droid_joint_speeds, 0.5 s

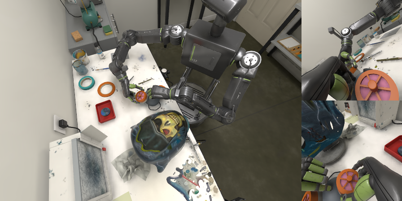R joints 70 67 -65 97 117 -60 30, 473 -216 64, -35 70 -62, 94 23 -26, 46, tips 18 5 124, 15 86 125, 6 45 62, -10 43 56, -22 42 51. L joints 53 11 -53 107 56 -55 1, 428 -160 70, 16 -50 -85, -25 81 -53, 0, tips 21 -44 81, 17 -50 125, 6 -43 74, -10 -41 66, -22 -39 59. Torso joints 232. Base. Camera 757 101 786, -36 -30 -88, -56 83 -5

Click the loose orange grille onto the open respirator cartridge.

[0.03, -0.01, 0.02, -0.03, 0.01, -0.05, 0.01, 0.67, -0.001, -0.031, 0.008, -0.004, 0.029, 0.009, 0.000, 0.000, 0.000, 0.000, 0.000, 0.000, 0.000, 0.000, 0.000, 0.00, 0.00, 0.00, 0.00, 0.00, 0.00, 0.00, 1.00, 0.000, 0.000, 0.000, 0.000, 0.000, 0.000, 0.000, 0.000, 0.000, 0.000, 0.000, 0.000, 0.000, 0.000, 0.000, 0.001, 0.000, 0.000, 0.000]
